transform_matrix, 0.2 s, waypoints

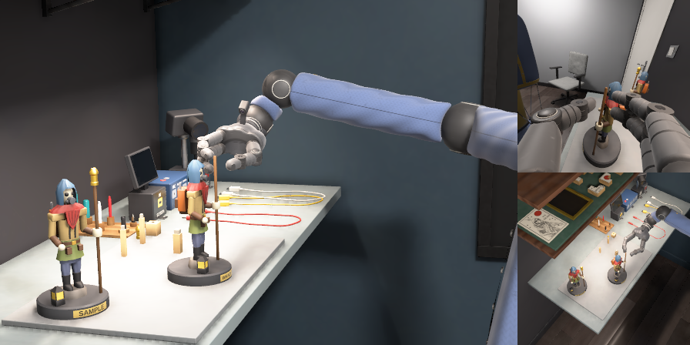R 814 -202 230, -29 94 -18, 94 31 10, 25, tips 0 -24 177, 15 23 178, -15 23 178. Base. Camera -166 1153 548, 54 -82 -20, -84 -55 -2
matrix: -0.152 0.945 -0.290 0.814 0.136 0.311 0.941 -0.202 0.979 0.104 -0.175 0.230; gripper: 0.025; thumb: 0.000 -0.024 0.177; index: 0.015 0.023 0.178; middle: -0.015 0.023 0.178
base: 0.000 0.000 0.000

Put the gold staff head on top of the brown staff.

matrix: -0.152 0.945 -0.291 0.817 0.136 0.312 0.940 -0.208 0.979 0.103 -0.176 0.230; gripper: 0.026; thumb: 0.000 -0.025 0.177; index: 0.015 0.025 0.178; middle: -0.015 0.025 0.178
